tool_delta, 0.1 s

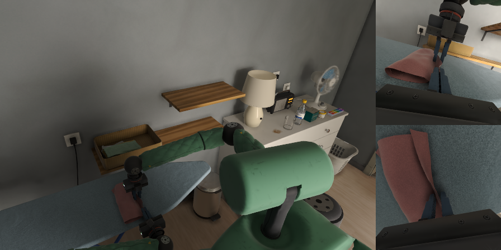R -218 969 848, 1 100 0, 86 0 51, 14. L -169 973 765, -51 0 86, 86 -3 51, 2. Base. Camera 975, 2 53 85, 100 -4 0

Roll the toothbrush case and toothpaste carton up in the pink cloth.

R514501499500500500500 L500500500500500500498 B500500500
